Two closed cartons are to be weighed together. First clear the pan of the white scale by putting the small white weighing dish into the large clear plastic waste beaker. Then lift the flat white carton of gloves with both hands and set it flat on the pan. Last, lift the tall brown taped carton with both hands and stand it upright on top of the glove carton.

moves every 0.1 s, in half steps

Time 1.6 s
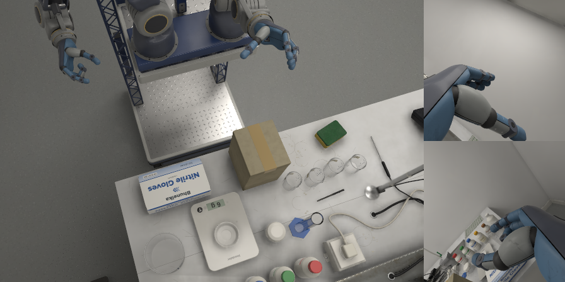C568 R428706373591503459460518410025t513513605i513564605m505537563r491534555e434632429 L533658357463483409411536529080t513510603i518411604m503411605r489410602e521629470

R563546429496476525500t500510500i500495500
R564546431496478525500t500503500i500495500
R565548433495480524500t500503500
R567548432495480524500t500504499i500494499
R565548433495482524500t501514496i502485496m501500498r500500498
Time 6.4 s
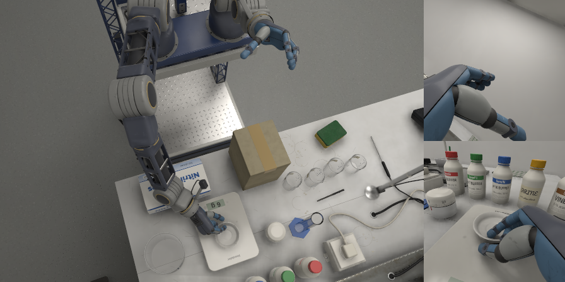C568 R518790290571569511523491403003t513528605i513552605m505536562r491534556e457695351 L533658357463483409411536529080t513510603i518411604m503411605r489410602e521629470

Rt500505500i500495500
Rt500505500i501495500
Rt500505500i501495500
Rt500505500
Rt500504498i500496498
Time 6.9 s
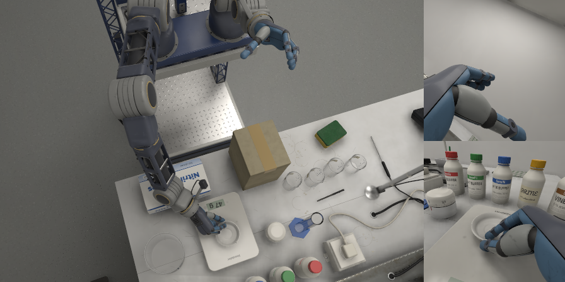C568 R518790290571569511523491403000t513533605i514548606m505536562r491534556e457695351 L533658357463483409411536529080t513510603i518411604m503411605r489410602e521629470

Rt501508496i501492496m500500498r500500498
Rt501511495i502488495m500500497
Ri502490496r500500497
Rm500500497
Rr500500498
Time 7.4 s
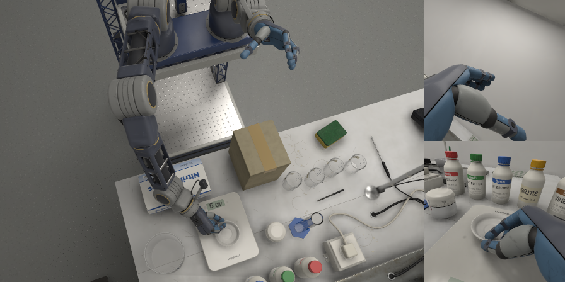C568 R518790290571569511523491403000t512534604i514546605m505537559r491534552e457695351 L533658357463483409411536529080t513510603i518411604m503411605r489410602e521629470

Rt502510496m500500497r500500498
hold
R498486501501500502500m500500497r500500498
R498466501501500506500
R498446501501500511500m500500498r500501498
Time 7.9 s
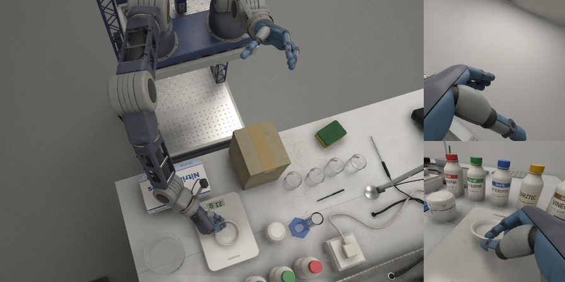C568 R517786290569571511523493403000t513535604i514546605m505537555r491534550e458692352 L533658357463483409411536529080t513510603i518411604m503411605r489410602e521629470

R495432498503500514500
R488418495505500518500m500501498r500501498
R481402490508500523500
R475394489508500526500
R472392486506500527500
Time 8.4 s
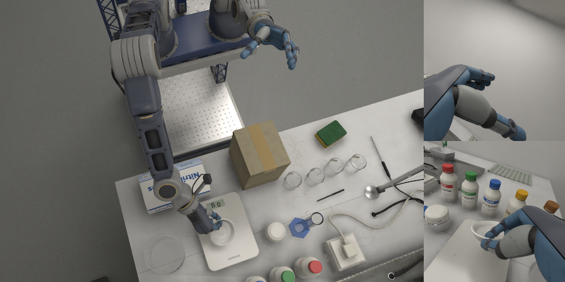C568 R512761288554583516524503403000t513535604i514546605m505538553r491535548e462671362 L533658357463483409411536529080t513510603i518411604m503411605r489410602e521629470

R468396484509500527500
R461400481510500529500
R447420475511500531500
R427448465510500534500
R415476459511500535500
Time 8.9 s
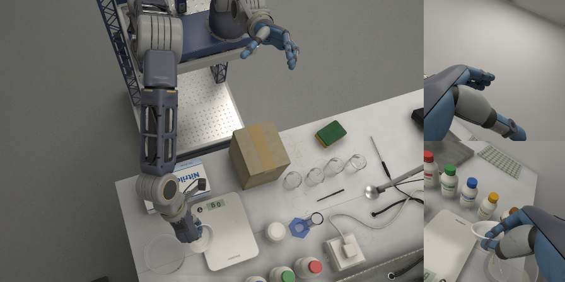C568 R496741280528593523521518404000t513535604i514546605m505538553r491535547e475663370 L533658357463483409411536529080t513510603i518411604m503411605r489410602e521629470

R409496457511500535500
R415506459509500532500
R424508463507500528500
R447504475504500519500
R476500491502500508500
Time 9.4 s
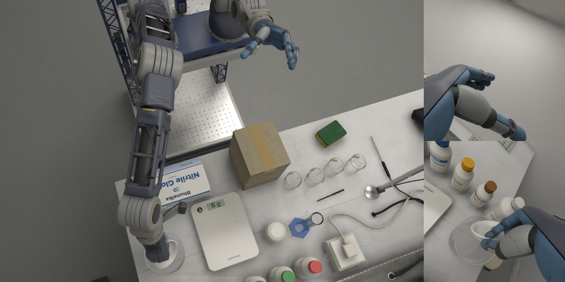C568 R476742270505595530515529406000t513535604i514546605m505538553r491535547e474676360 L533658357463483409411536529080t513510603i518411604m503411605r489410602e521629470

hold
hold
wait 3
R501500502
hold
R501498502
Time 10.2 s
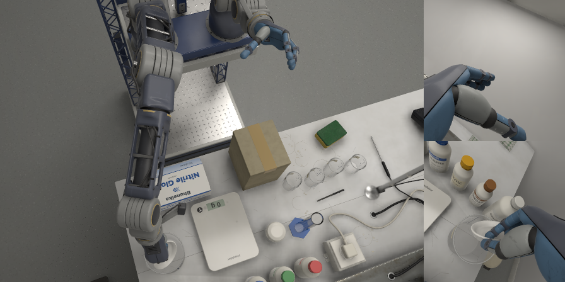C568 R476743270504595530515529406000t513535604i514546605m505538553r491535547e474677360 L533658357463483409411536529080t513510603i518411604m503411605r489410602e521629470

hold
hold
R500514504
R498532505
R498552505497500499500e510512494
R498568504
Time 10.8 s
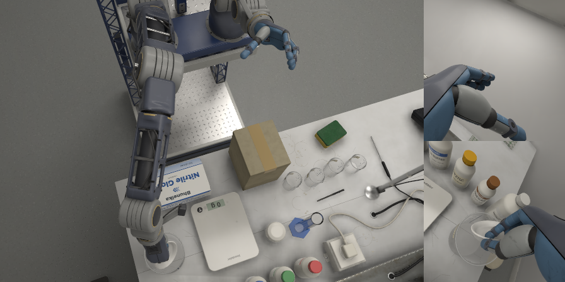C568 R476750270505595530515529405000t513535604i514546605m505538553r491535547e475678359 L533658357463483409411536529080t513510603i518411604m503411605r489410602e521629470

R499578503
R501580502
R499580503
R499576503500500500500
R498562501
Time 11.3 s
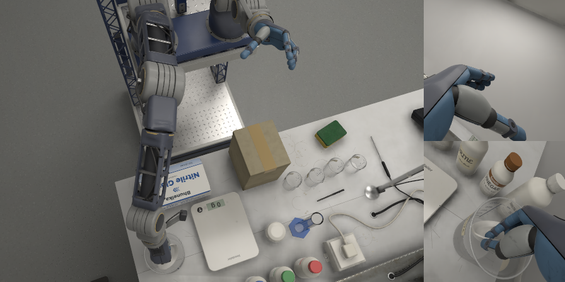C568 R476772271505595530515529405000t513535604i514546605m505538553r491535547e475688355 L533658357463483409411536529080t513510603i518411604m503411605r489410602e521629470

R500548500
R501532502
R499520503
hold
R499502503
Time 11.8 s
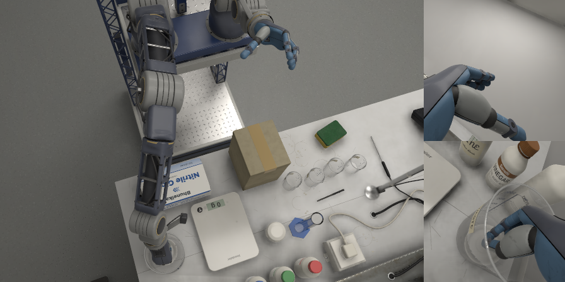C568 R476781270504595530515529405000t513536603i514544604m505538553r491535547e474693353 L533658357463483409411536529080t513510603i518411604m503411605r489410602e521629470

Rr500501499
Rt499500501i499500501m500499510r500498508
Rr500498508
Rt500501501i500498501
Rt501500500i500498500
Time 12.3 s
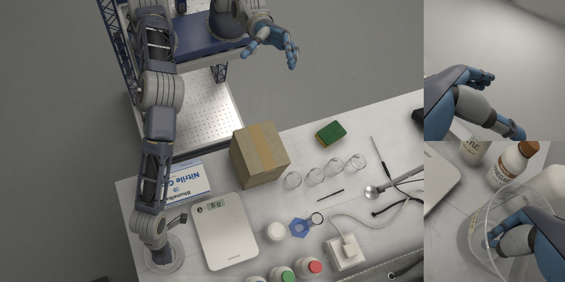C568 R476781270505595530515529405000t512535604i514546606m505536562r492533555e474693353 L533658357463483409411536529080t513510603i518411604m503411605r489410602e521629470

Rt501506498i501493497m500500499
R499478503t501505498i501494497 L508500502503500501500
R499444503t500500499i500502499m500500499 L522504499510498501500
R501420502t500494500i499508500m500500501 L526510497518498504500
R501410502t500492500i499509500 L519518496526498506500
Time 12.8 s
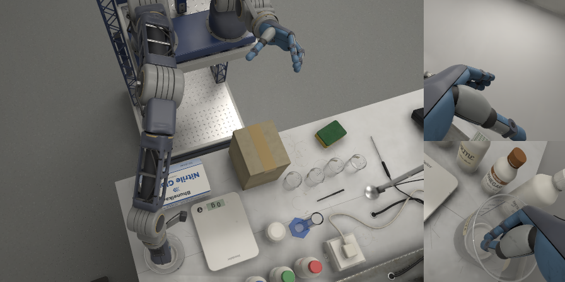C568 R476771270505595529515528405000t512533604i514545605m505537562r491534555e474687355 L536660356464489407411532531080t513510603i518411604m503411605r489410602e521629472

R500412504499504498500 L508530493530496508500
R500418512494512497500 L501540493532496507500
R500440521489520493500 L492552491532498507500
R503466526485526490500i500501500 L489560488530496508500
R505484529482530489500 L483568487531496510500
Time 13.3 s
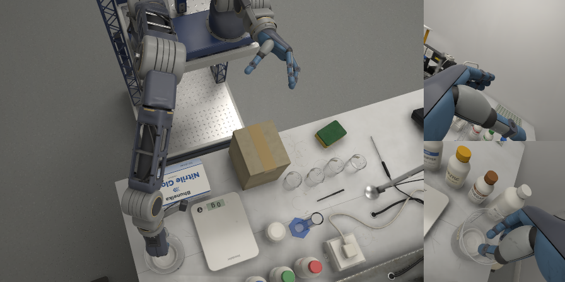C568 R477753274513597521503521402006t513526604i513552605m505537562r491534555e476671364 L536673353467514407408515535080t513510603i518411604m503411605r489410602e520629473

R505490534481532490500 L478572485529496511500
R505492536482532489500 L474576483529494511500
R506494538482532489500 L471578482530494513500
R505496541485534490500 L467576482528494514500
R506498543488534491500 L465576483526492513500
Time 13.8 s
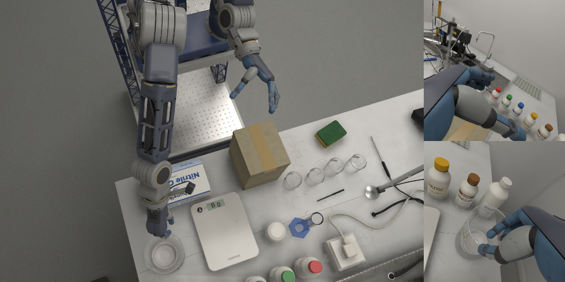C568 R479752283526597498473505404006t513526604i513552605m505537562r491534555e477658375 L529695348468536412405494532080t513510603i518411604m503411605r489410602e520628461

R505500541489534488500 L464578481526492513500
R500502541491534484500 L464578481524492514500
R495506544495532482500 L462576482524492514500
R491510544496532481500 L461576481525492516500
R484514541499530478500 L461576481523492517500
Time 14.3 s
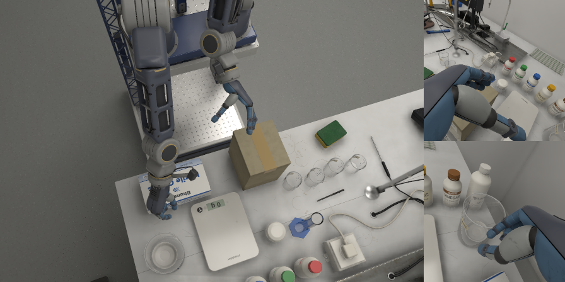C568 R479753293536591481445505417006t513526604i513552605m505537562r491534555e467651380 L519718342469552420405475521080t513510603i518411604m503411605r489410602e522630440

R479516540500528475500 L461576481522492518500
R473518541500526475500 L463576480522494518500
R468520541500524472500 L465578479523494519500
R461524541498522469500 L467578478521494520500
R456526541497522467500 L469580478521496520500
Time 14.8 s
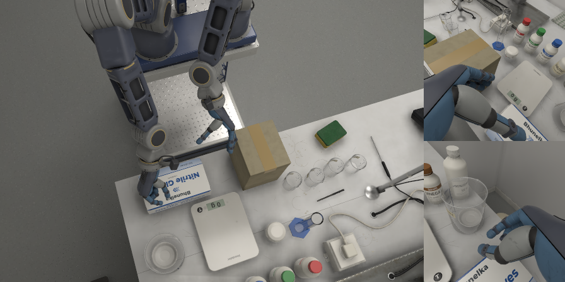C568 R471759304552580470429521433006t513526604i513552605m505537562r491534555e445651380 L509740336464561430411455507080t513510603i518411604m503411605r489410602e522638419

R452526541497520467500 L474580478519498521500
R446528542495518466500 L478582478518498524500
R444528543493516467500 L483574482517500522500
R444528543493516467500e366568532 L489556488512500516500
R457520534493512476500e396558532 L492532493506500510500
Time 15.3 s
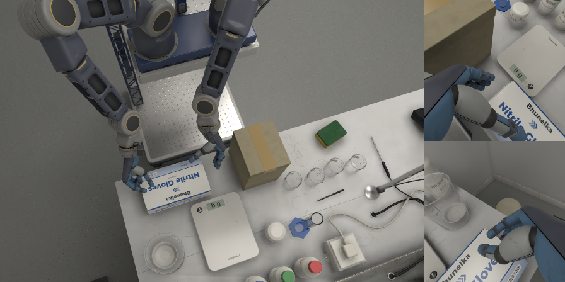C568 R458766314568559456428541444006t513526604i513552605m505537562r491534555e411664385 L502761330452564440421438498080t513510603i518411604m503411605r489410602e525650402

R479508516496506489500 L496512498503500505500
hold
hold
R499498503
hold
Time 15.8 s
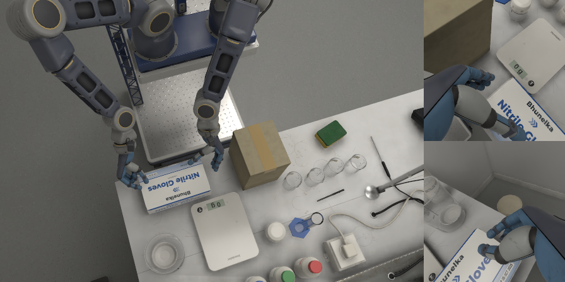C568 R455767316569554453429543445006t513526604i513552605m505537562r491534555e404668387 L502763330451564441423437497080t513510603i518411604m503411605r489410602e525651400

hold
L501496506
hold
R499498503
L501498502
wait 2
Rt500496501i500506501m500500503r500500501
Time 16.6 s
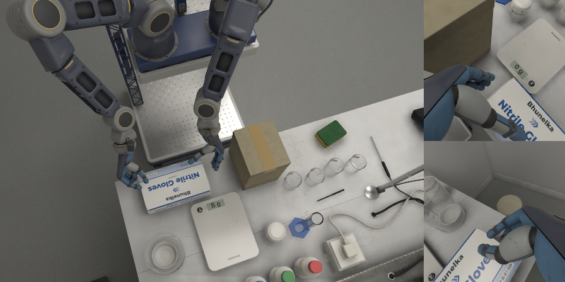C568 R455767316569554453429543445006t513526604i513552605m505537562r491534555e404668387 L502762330451564441423437497080t513510603i518411604m503411605r489410602e525651400

Rt500485502i500518502m499504519r500499511
Rt500473501i500528501m497524537r499509533
Rt500470498i504528498m498544536r498540545
Rt500477497i505519497m498543522r498554533
Rm501531506r499541513
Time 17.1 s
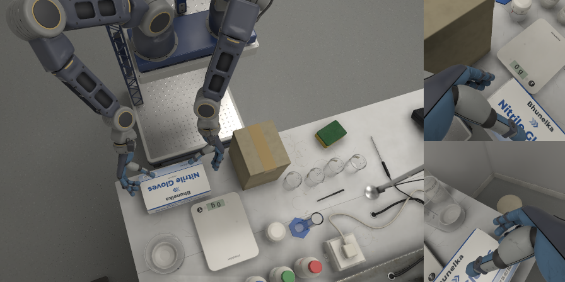C568 R455767316569554453429543445073t512494605i516586605m503574605r490566603e404668387 L502762330451564441423437497080t513510603i518411604m503411605r489410602e525651400

Rm501515500r500523499
Rr500510498
R502502503 L499502503
R505526504500498500500 L495526503
R509552504500496500500 L491552500500498500500
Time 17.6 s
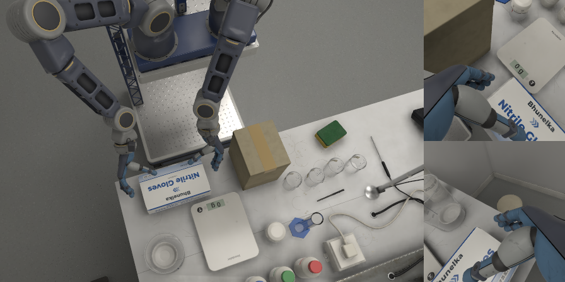C568 R456769316570555453429543444081t512489603i518589604m504589605r489590602e403670386 L502765330451564441423437497080t513510603i518411604m503411605r489410602e525652399

R510560506500496500500 L490560499
R510554506 L488554500
R513538506 L486538499
R518520508 L482520496
R522506510 L479508496
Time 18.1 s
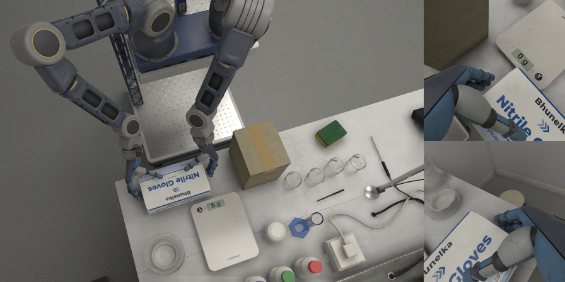C568 R459782317571554455430543443081t512489603i518589604m504589605r489590602e401683379 L498778329451564440423437496080t513510603i518411604m503411605r489410602e524662390

R522500510 L479500496
R518498508 L484498495
R516498507r500498501 L485498497498500501500
Rm499496501r500496502 Lm500504501r500503501
Rm499494501r500495502 Li500502501m499505502r500504501
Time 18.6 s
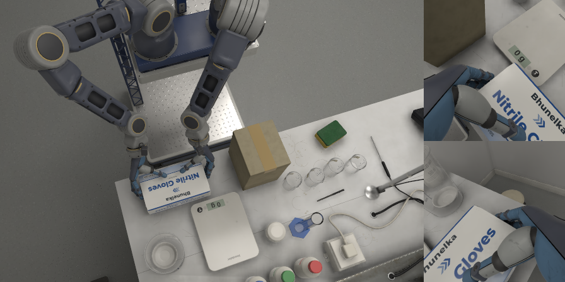C568 R462782318569555454429542444081t512489603i518592603m504594604r490594601e403683377 L495778328453564440422438495080t513510603i518409603m504406604r490407601e521663389

Ri499496502m499493502r500494502 Li500503501m499506502r499505502
Ri499495502m499492502r500493502 Lm499507502r499506502
Rm499492502 L491496500i499504501m499508502
R510490506i499495502m499491502r500493502 L491490500r499507502
R510480506i500495502m499491502r500492502 L490480499m499508502
R511466503i500494502m500490502 L492466498m500509502r500507502
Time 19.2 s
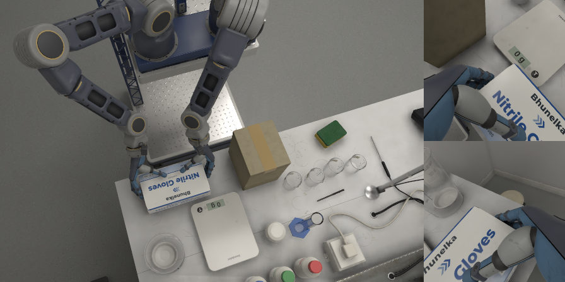C568 R462781318569555454429542444081t512489603i517591604m503592605r489592601e403681378 L496776328453564440422438495080t513510603i517410604m503407605r489407601e521662390

R514456501501498497500 L493456495i500504502m500510502r500508502
R518448499m500490502r501492502 L496448493499504503500
R520448498501498497500 L495446491m500511501r501508503
R516466500m500490502r501492503 L493464492r501508503
R515486503501498497500 Li500504501m500511501r501508502
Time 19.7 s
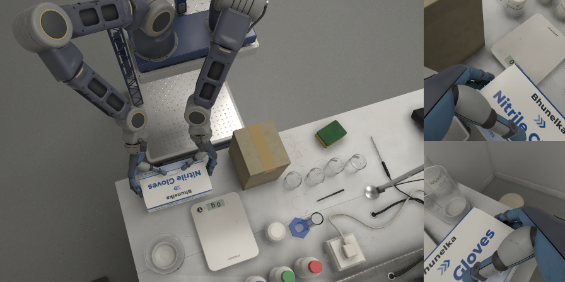C568 R463770317569555453428542444081t512489603i517589604m503591605r489591602e408670382 L497766327453565440421438495080t513511603i518411604m503409605r489409602e522655396

Rm500490501 Lr500509502
Rm501489501 Lm500511502
R513498506r501491502 Li500503501
R513496506 L487492498
R520470498501498497500m500489501 L497466490498504504500
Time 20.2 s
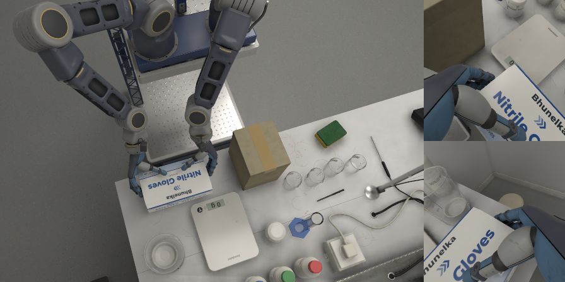C568 R463770317569555453428542445081t512489603i518589604m504591605r490591602e408670382 L497765326453565441421438495080t513510603i518411604m503409605r489410602e522654397

R533436488501500497500 L506434478i500503500r501508502
R543416478501500497500i500496501 L518416467498506505500m501511501
R552410470501500497500 L527410459i500504501
R563416462501502497500e578442516 L537414451498506504500i500507502r500508502
R570424458r500492501e580454507 L544422448498508504500i500508503
